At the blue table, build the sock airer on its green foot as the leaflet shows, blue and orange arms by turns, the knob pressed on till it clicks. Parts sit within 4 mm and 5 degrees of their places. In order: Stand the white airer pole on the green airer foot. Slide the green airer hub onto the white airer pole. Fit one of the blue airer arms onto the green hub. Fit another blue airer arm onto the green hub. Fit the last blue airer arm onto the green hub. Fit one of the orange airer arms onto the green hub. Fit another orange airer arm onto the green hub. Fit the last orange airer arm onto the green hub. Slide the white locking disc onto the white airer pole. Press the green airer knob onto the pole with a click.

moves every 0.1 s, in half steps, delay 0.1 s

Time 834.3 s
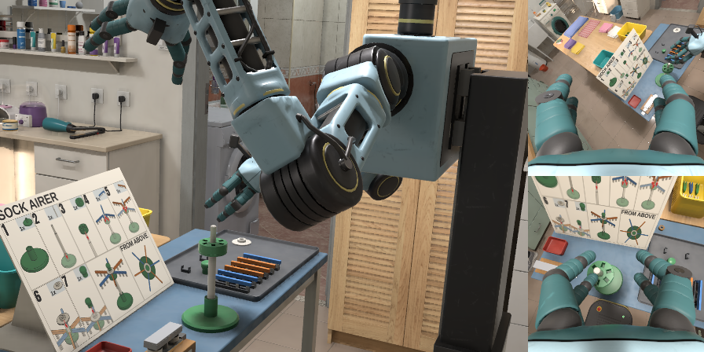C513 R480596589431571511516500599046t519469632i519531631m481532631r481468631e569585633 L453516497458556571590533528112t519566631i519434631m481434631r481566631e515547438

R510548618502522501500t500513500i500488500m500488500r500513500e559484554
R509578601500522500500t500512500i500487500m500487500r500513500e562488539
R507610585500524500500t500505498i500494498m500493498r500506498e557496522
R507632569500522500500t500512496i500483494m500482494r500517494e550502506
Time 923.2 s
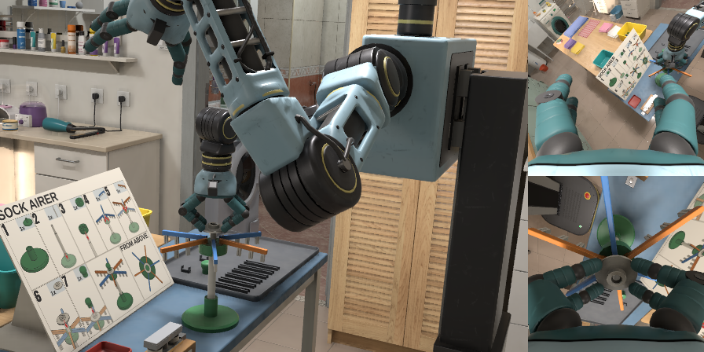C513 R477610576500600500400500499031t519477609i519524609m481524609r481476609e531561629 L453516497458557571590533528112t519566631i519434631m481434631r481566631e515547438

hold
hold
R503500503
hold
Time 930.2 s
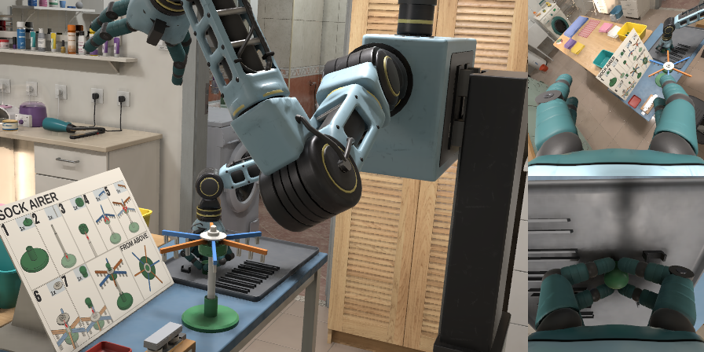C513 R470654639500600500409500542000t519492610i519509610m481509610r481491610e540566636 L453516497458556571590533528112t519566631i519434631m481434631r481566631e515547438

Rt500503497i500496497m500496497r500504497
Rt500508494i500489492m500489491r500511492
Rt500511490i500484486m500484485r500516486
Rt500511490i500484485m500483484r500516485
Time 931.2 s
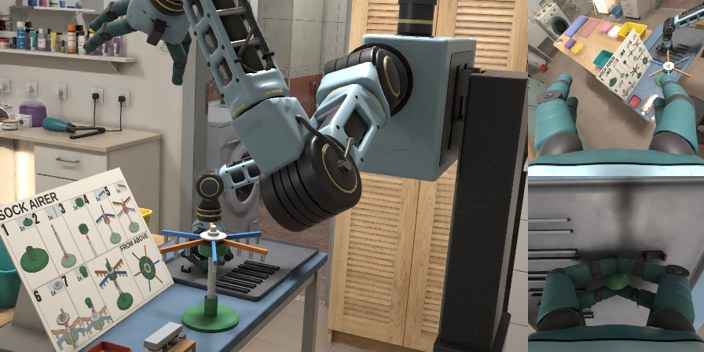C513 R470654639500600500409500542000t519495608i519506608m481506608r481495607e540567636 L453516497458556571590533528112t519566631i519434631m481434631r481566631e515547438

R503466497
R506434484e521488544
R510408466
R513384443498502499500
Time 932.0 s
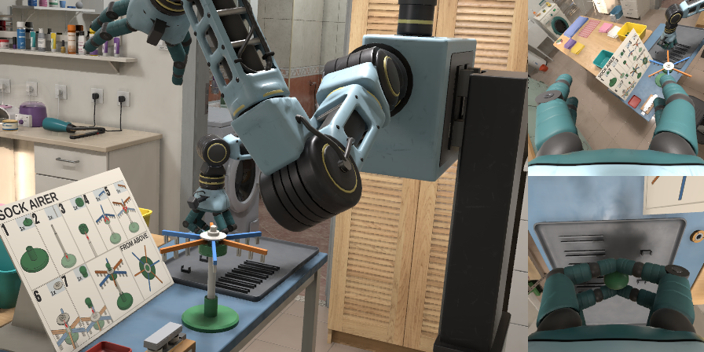C513 R472626625499600500410499544000t519495608i519506608m481506608r481495607e546563648 L453516497458556571590533528112t519566631i519434631m481434631r481566631e515547438

R521360410
R520372405500504497500
R522386396500504497500
R524410382500504497500
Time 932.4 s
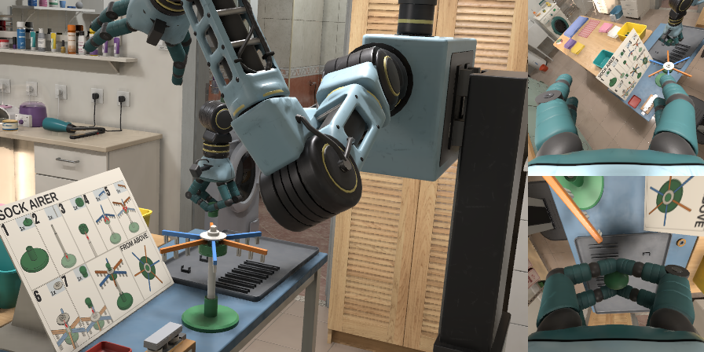C513 R474606611499600500411499546000t519495608i519506608m481506608r481495607e542559647 L453516497458557571590533527112t519566631i519434631m481434631r481566631e515547438

R527434371498506499500e451480459
R528462364e450484450
R527482368498504499500e454490446
R523494391e462492452
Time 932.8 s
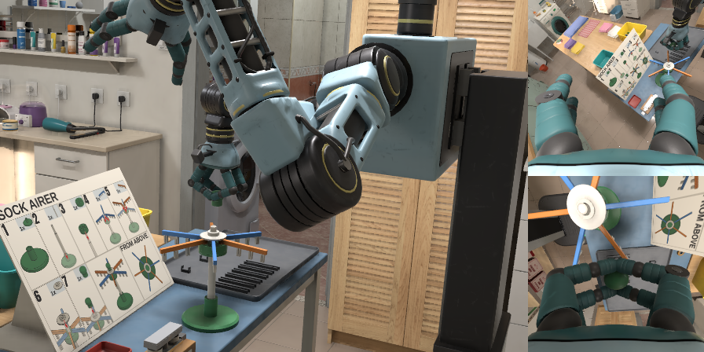C513 R478598591499600500413499549000t519495608i519506608m481506608r481495607e535557641 L453516497458557571590533528112t519566631i519434631m481434631r481566631e515547438

R517500420498502499500e469486466
R512500455e481486482
Re489490491
hold
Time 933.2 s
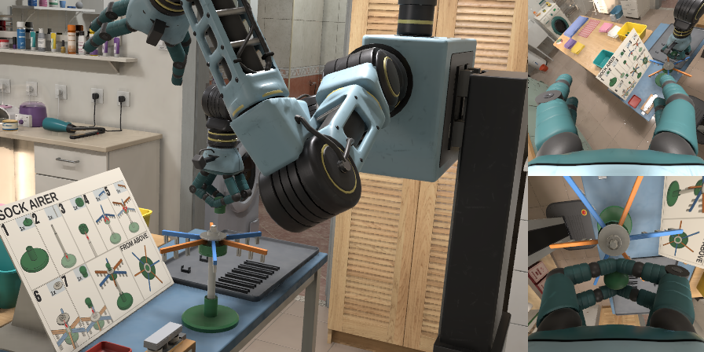C513 R480598580500600500413500549000t519495608i519506608m481506608r481495607e531555636 L453516497458556571590533528112t519566631i519434631m481434631r481566631e515547438

hold
R503498500
hold
hold
hold
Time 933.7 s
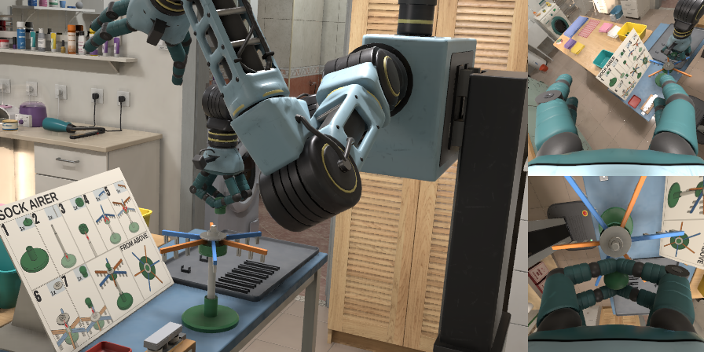C513 R480598580500600500413500549000t519495608i519506608m481506608r481495607e531555636 L453516497458556571590533528112t519566631i519434631m481434631r481566631e515547438

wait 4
R499504492
R494510482502502501500
R488518474
R486522470
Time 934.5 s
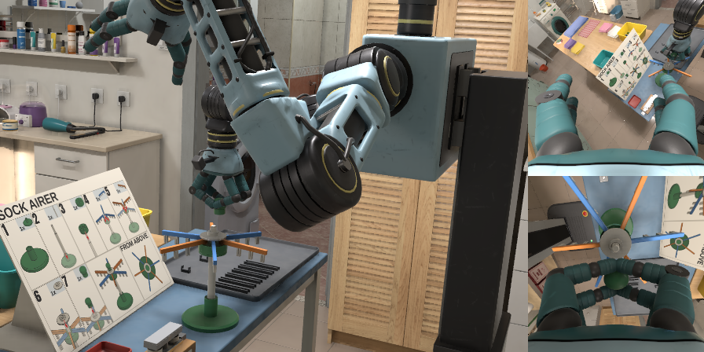C513 R479599579500600500413500550000t519495608i519506608m481506608r481495607e530555634 L453516497458557571590533528112t519566631i519434631m481434631r481566631e515547438

R490524478
R496524486
R501526496
R503526500
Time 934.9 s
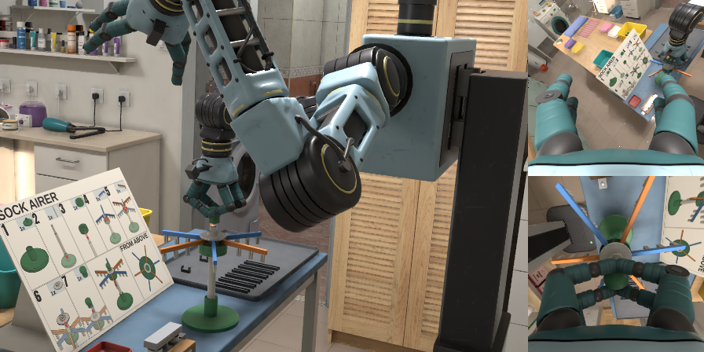C513 R477603575500600500414500550000t519495608i519506608m481506608r481495607e529556631 L453516497458557571590533528112t519566631i519434631m481434631r481566631e515547438

hold
hold
hold
hold
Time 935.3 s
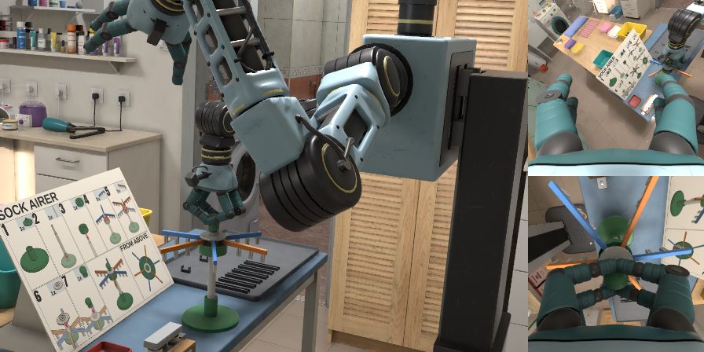C513 R477605575500600500413500550000t519495608i519506608m481506608r481495607e530557631 L453516497458557571590533528112t519566631i519434631m481434631r481566631e515547438

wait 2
R503500503
R503502500
R503506500
R503508500
R503510503
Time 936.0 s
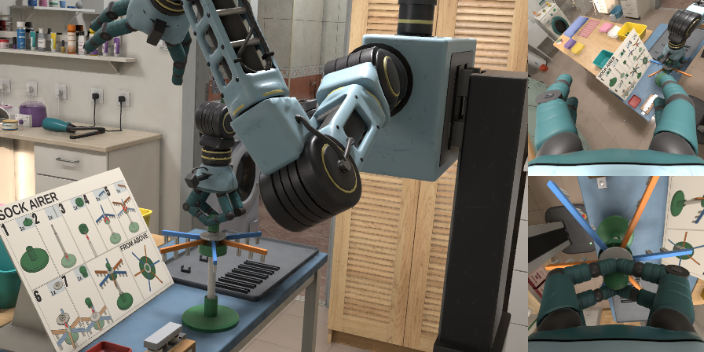C513 R477606575499600500413499550000t519495608i519506608m481506608r481495607e530558631 L453516497458557571590533528112t519566631i519434631m481434631r481566631e515547438

R503512503i500486488
R503514503r500513488
R502516501
R502518501r500513489
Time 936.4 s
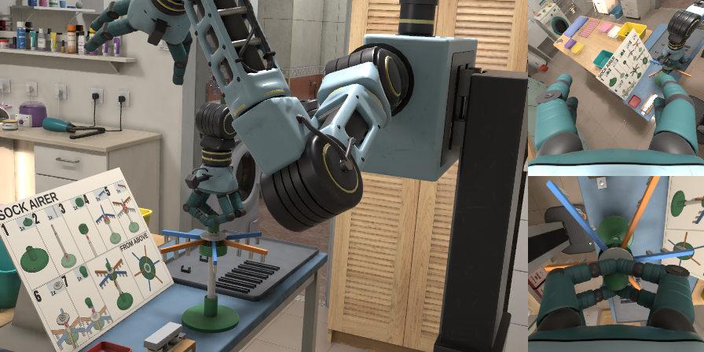C513 R477606575499600500413499550000t519495608i519506607m481505608r481495607e530558631 L453516497458556571590533528112t519566631i519434631m481434631r481566631e515547438

hold
R503516503
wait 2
R502512504
R502510504
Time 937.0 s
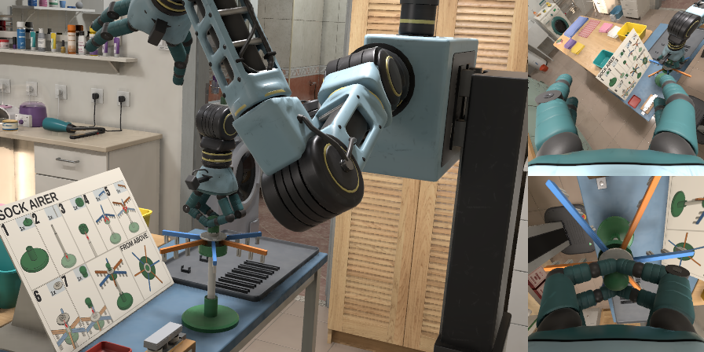C513 R477607575499600500413499550000t519495607i519506607m481505607r481495606e530558631 L453516497458556571590533528112t519566631i519434631m481434631r481566631e515547438

R502502504
R503496503
R503494503
R503492500
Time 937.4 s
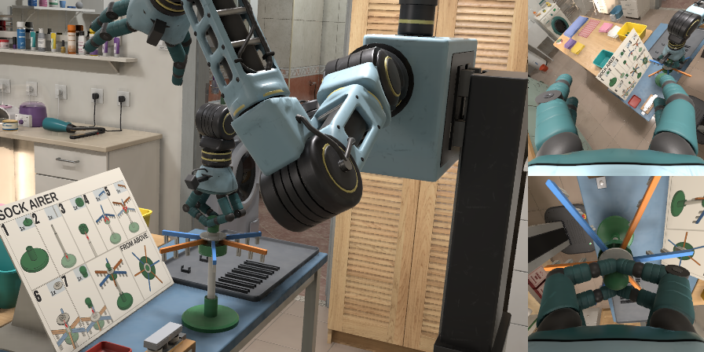C513 R477606575499600500413499550000t519495608i519506607m481505608r481495607e530558631 L453516497458557571590533528112t519566631i519434631m481434631r481566631e515547438

R504492501500498500500
hold
hold
R503498500500500500500
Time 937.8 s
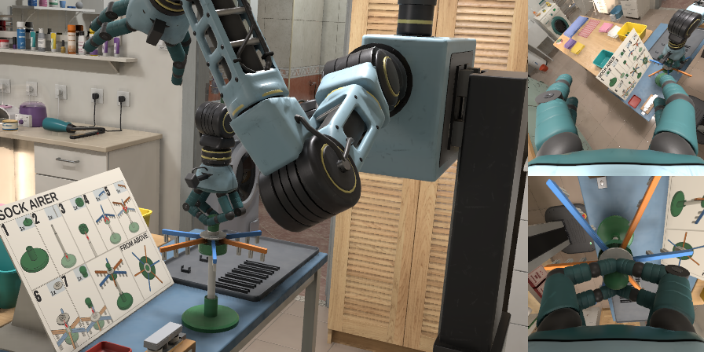C513 R477606575500600500413499549000t519495608i519506608m481505608r481495607e530558631 L453516497458556571590533528112t519566631i519434631m481434631r481566631e515547438

hold
hold
hold
hold
R503500503
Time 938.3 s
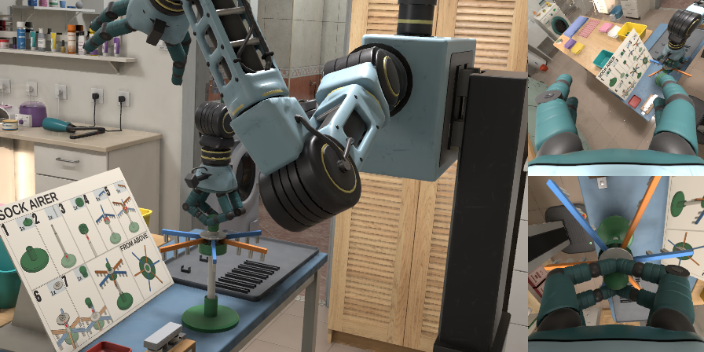C513 R477606575500600500413500550000t519495608i519506608m481505608r481495607e530558631 L453516497458557571590533528112t519566631i519434631m481434631r481566631e515547438

hold
R503502503
hold
hold
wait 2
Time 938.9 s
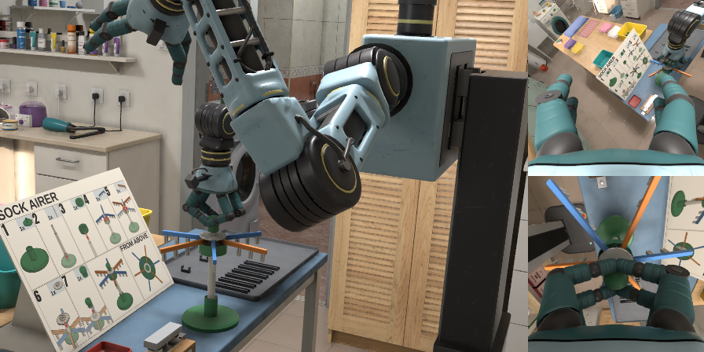C513 R477606575500600500413500550000t519495608i519506608m481505608r481495607e530558631 L453516497458557571590533528112t519566631i519434631m481434631r481566631e515547438

Rt500507494i500488490m500488489r500511490
Rt500496499i500500497m500500497r500499498
Rt500483503i500515503m500515502r500484503
Rt500480503i500517503m500519503r500480504
Rt500480503i500521504m500521503r500479504
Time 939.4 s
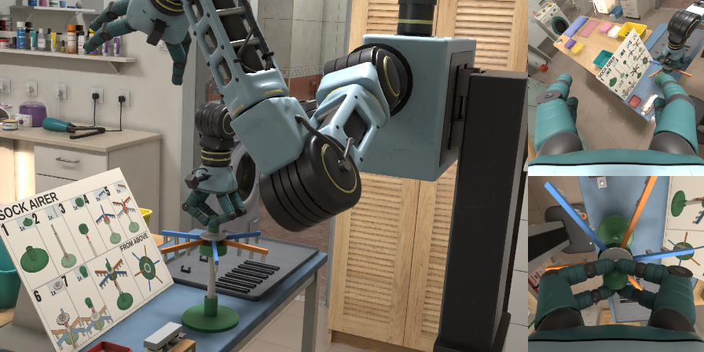C513 R477606575500600500413500550016t519482610i519514609m481515609r481484609e530558631 L453516497458556571590533528112t519566631i519434631m481434631r481566631e515547438

Rt500491501i500517502m500516502r500488502
Ri500508500m500507500r500495500
Ri500501500m500501500
hold
hold
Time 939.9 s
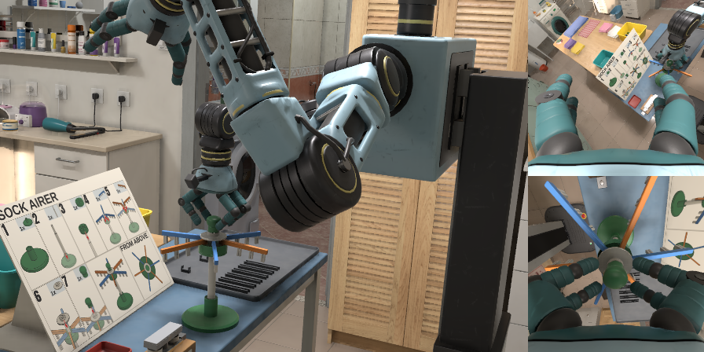C513 R477606575500600500413500550037t519473611i519526611m481526611r481474611e530558631 L453516497458557571590533528112t519566631i519434631m481434631r481566631e515547438

R504486501
R505472504
R510446513492502504500
R517428530482502509500
R530414561465504520500e560498600
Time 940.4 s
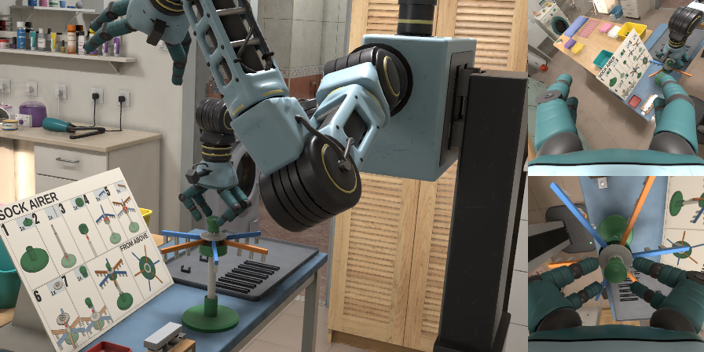C513 R477601576499600499413500550037t519473611i519526611m481526611r481474611e531557634 L453516497458556571590533528112t519566631i519434631m481434631r481566631e515547438

R544412591450506529500
R556426617439508535500
R566446633434508538500
R571474640433508540500
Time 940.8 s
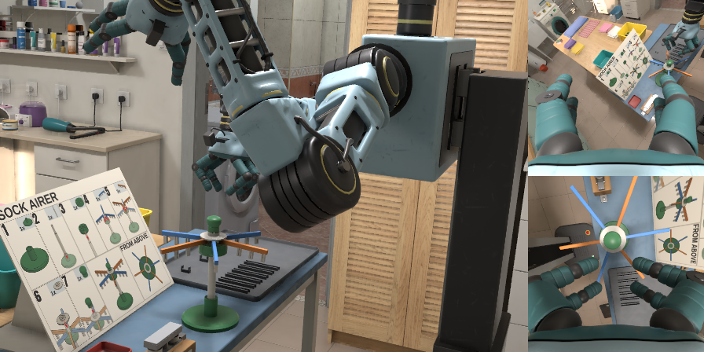C513 R483589588484595473415500553037t519473611i519526611m481526611r481474611e551559655 L453516497458556571590533527112t519566631i519434631m481434631r481566631e515547438

R572496638437508541500
R564510626445506537500
R555514609455506532500
R540512583467504524500
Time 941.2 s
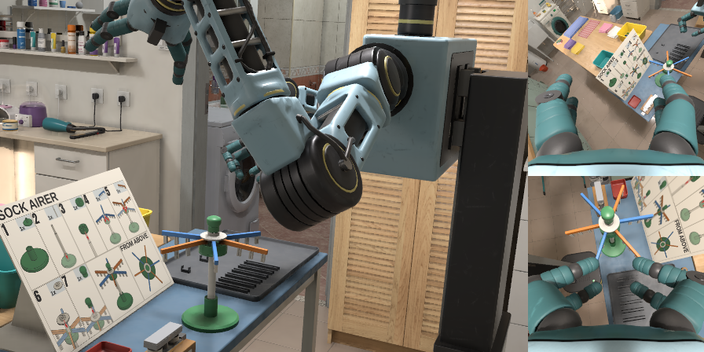C513 R493587608464576445417501555037t519473611i519526611m481526611r481474611e585556667 L453516497458556571590533527112t519566631i519434631m481434631r481566631e515547438

R525510560477504518500
R514506536487504510500
hold
hold
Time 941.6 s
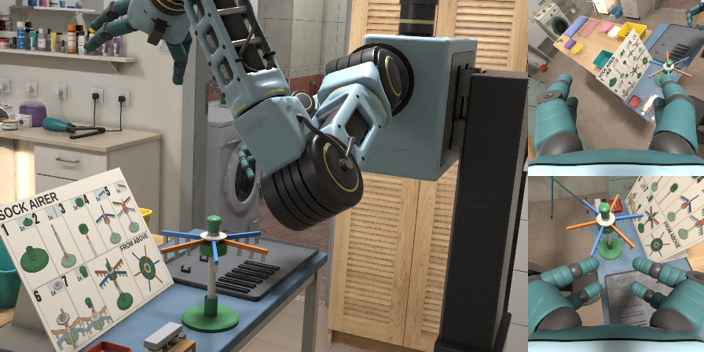C513 R497588617457565437418500557037t519473611i519526611m481526611r481474611e595551669 L453516497458556571590533527112t519566631i519434631m481434631r481566631e515547438

hold
hold
hold
hold
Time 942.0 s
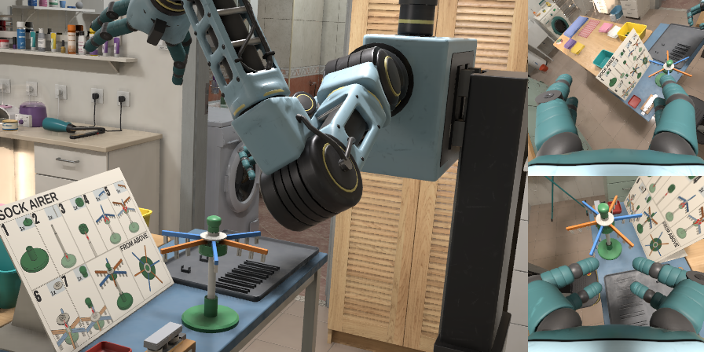C513 R497589617456564437418500557037t519473611i519526611m481526611r481474611e596551669 L453516497458557571590533528112t519566631i519434631m481434631r481566631e515547438

hold
hold
hold
hold
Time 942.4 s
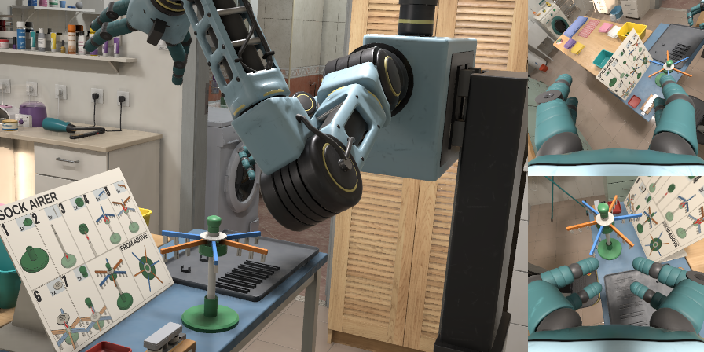C513 R497589617456564437418500557037t519473611i519526611m481526611r481474611e596551669 L453516497458557571590533528112t519566631i519434631m481434631r481566631e515547438

hold
hold
hold
hold
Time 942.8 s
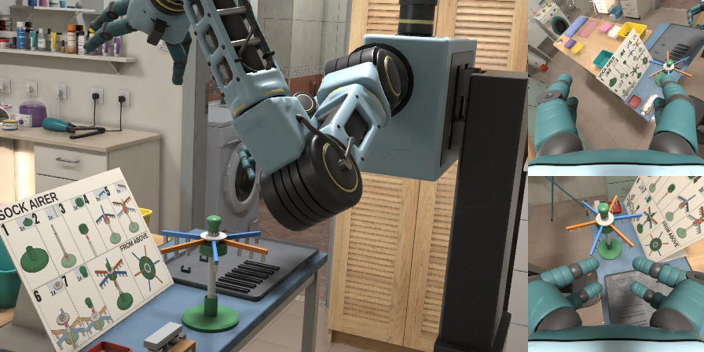C513 R497589617456564437418500557037t519473611i519526611m481526611r481474611e596551669 L453516497458557571590533528112t519566631i519434631m481434631r481566631e515547438

done
